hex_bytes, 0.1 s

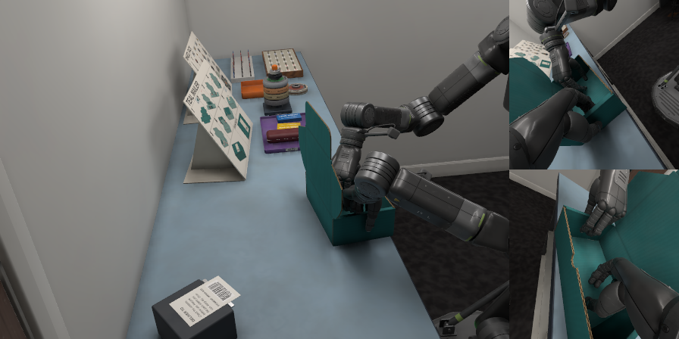R 192 695 1066, 1 100 3, -52 3 -85, 24, tips 15 27 124, 23 66 125, 6 66 125, -9 40 66, -21 39 59. L 210 669 909, -1 100 0, 4 0 -100, 6, tips 17 -39 123, 23 -61 125, 6 -60 124, -10 -43 56, -22 -42 51. Base. Camera 1617, -4 48 87, 100 8 0

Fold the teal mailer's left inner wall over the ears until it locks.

7ED80D80C80880A800BE98008008008008008008008008008008008008008008007E87FF80B800800800FFF80080080080080080080080080080080080080080080090080B7D1
